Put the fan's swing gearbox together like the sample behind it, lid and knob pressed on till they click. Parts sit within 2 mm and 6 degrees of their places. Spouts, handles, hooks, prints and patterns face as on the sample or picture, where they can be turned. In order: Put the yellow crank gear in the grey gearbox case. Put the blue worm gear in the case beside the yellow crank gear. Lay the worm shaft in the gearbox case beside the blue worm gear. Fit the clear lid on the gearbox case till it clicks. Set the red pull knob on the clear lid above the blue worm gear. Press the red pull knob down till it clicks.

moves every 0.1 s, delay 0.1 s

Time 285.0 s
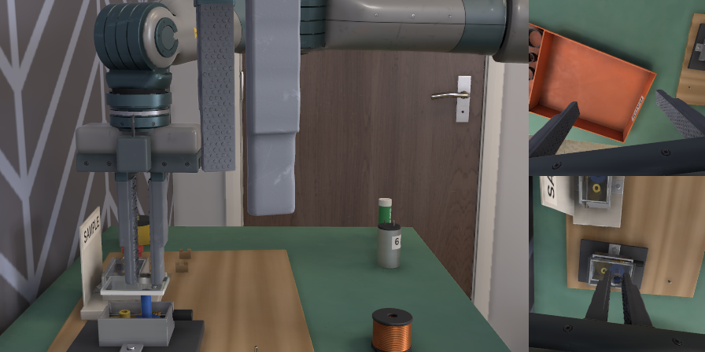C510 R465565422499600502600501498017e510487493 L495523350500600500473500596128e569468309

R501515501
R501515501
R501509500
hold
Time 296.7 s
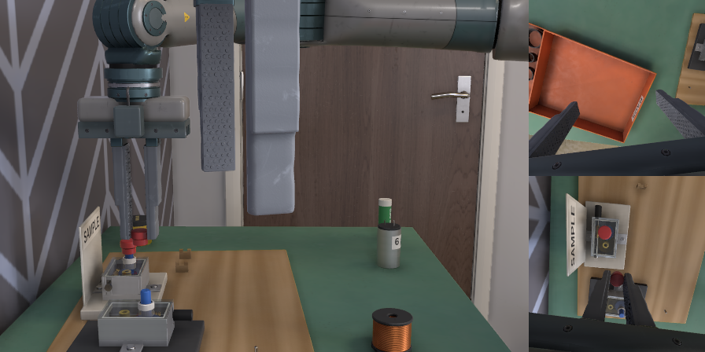C510 R460558442500600501600500499021e512484512 L495523350500600500473500596128e569468309

R516506441
R511509458
R508511474
R504509488
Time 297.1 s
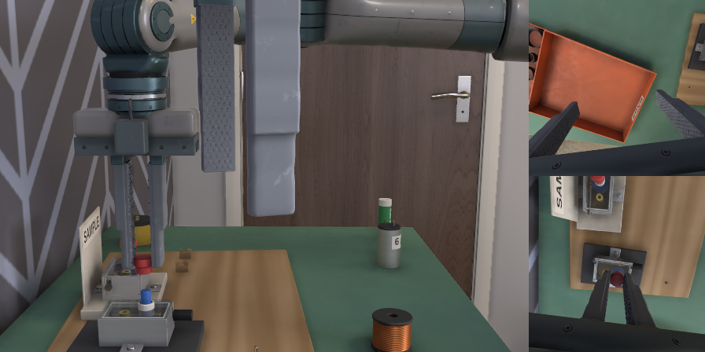C510 R464561423500600501600500499021e511485495 L495523350500600500473500596128e569468309

hold
hold
hold
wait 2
R501499501
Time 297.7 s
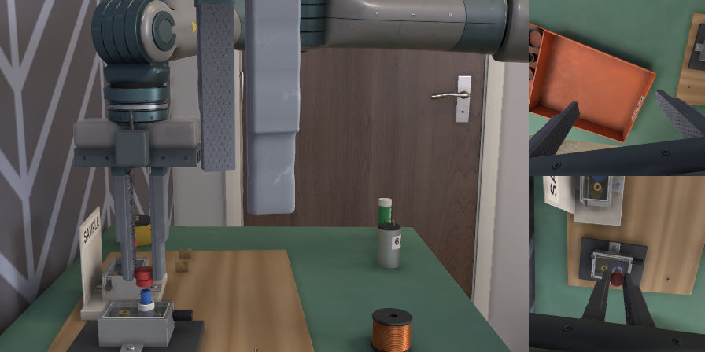C510 R465563421500600500600500499021e510486493 L495523350500600500473500596128e569468309

R501499502
R501499503
hold
hold
hold
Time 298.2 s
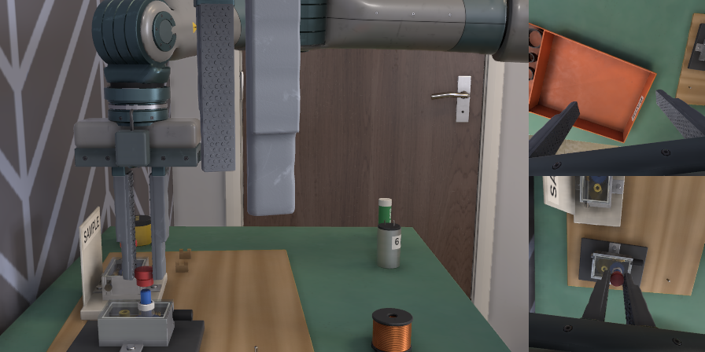C510 R465563421500600500600500499021e510486493 L495523350500600500473500596128e569468309

hold
R501503500
R502506499
R502510499499500500500
R502510500
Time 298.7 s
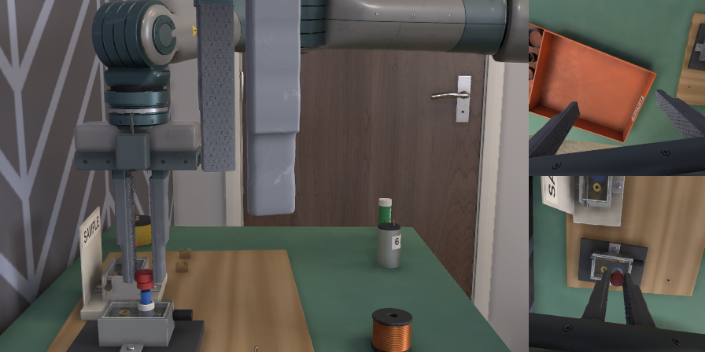C510 R465564421500600500600500499021e510487493 L495523350500600500473500596128e569468309

hold
hold
hold
hold
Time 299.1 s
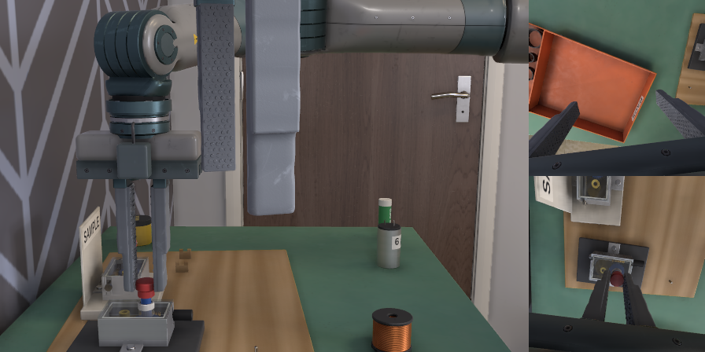C510 R465566421500600499600500499021e510488493 L495523350500600500473500596128e569468309

R501501501500500500511
hold
hold
R501498500
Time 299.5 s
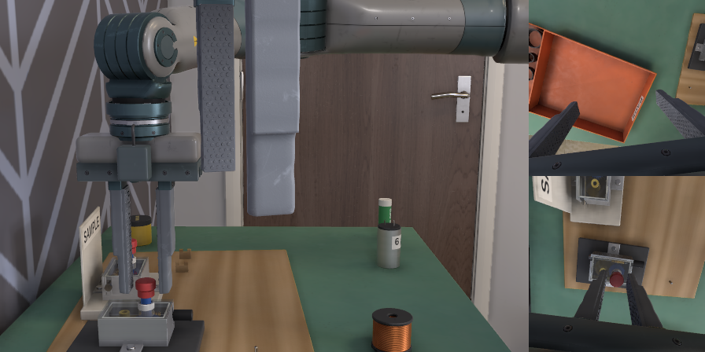C510 R465567421500600499600500499032e510488493 L495523350500600500473500596128e569468309

R501498500
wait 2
R501494501
R501490501
R501486501
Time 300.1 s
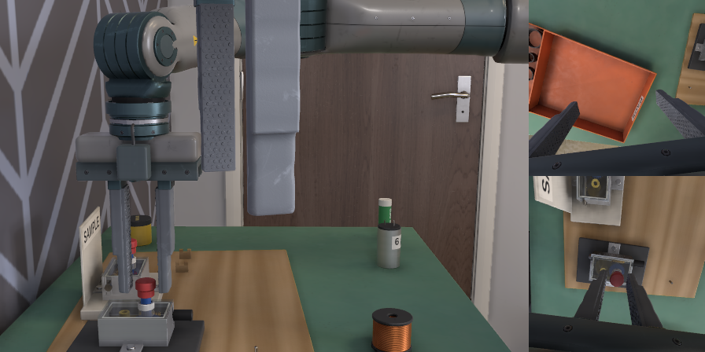C510 R465567421500600499600500499032e510488493 L495523350500600500473500596128e569468309

R501486500
R501490500
R501494500
hold
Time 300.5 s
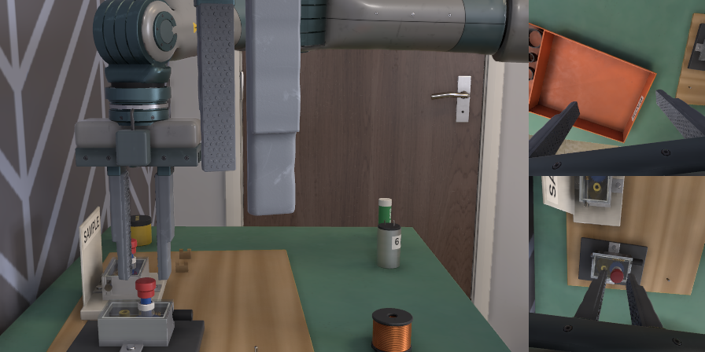C510 R465563421500600499600500499032e510486494 L495523350500600500473500596128e569468309

R501498500500500500468
hold
hold
hold
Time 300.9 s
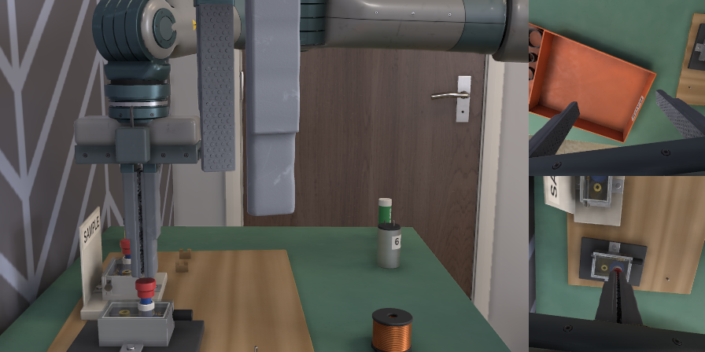C510 R465562421500600500600500499000e510486493 L495523350500600500473500596128e569468309

R501500501
R501503501
R501507501
R501510501
R501513501
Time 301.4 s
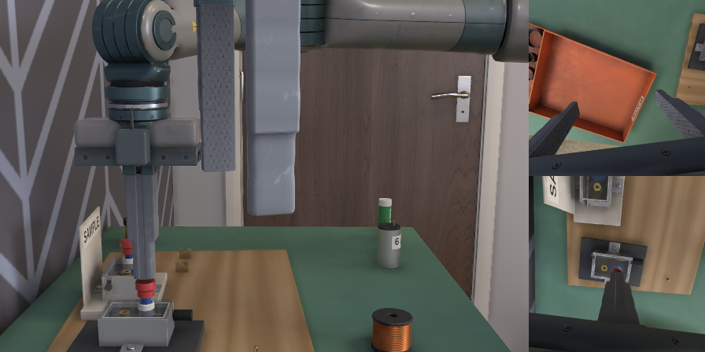C510 R465563421500600500600500499000e510486493 L495523350500600500473500596128e569468309

R502515500
R502520501
R502524501
R502528501
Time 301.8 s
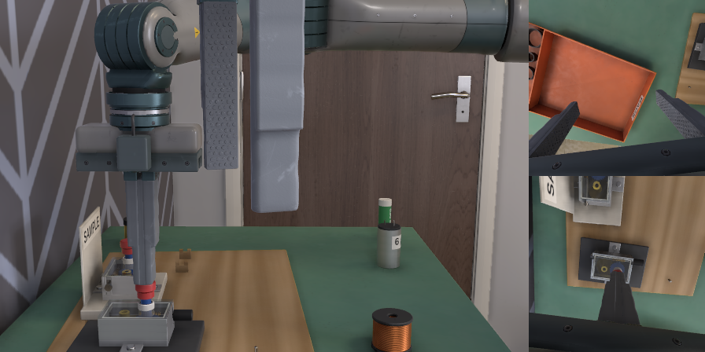C510 R465564421499600499600501499000e510487493 L495523350500600500473500596128e569468310

R502529501
hold
hold
R502532502
